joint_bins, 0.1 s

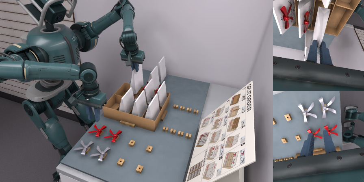R joints 124 43 -122 96 -67 80 -52, 481 -234 189, 1 0 -100, -99 -12 -1, 24. L joints 128 15 -120 87 -61 97 -25, 461 134 241, -5 37 -93, -99 -13 0, 8. Torso joints 338. Base. Camera 971 -744 778, -41 72 -55, 86 50 1

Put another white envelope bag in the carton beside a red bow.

128 128 128 128 128 128 128 56 128 128 128 128 128 128 129 15 128 128 128 128
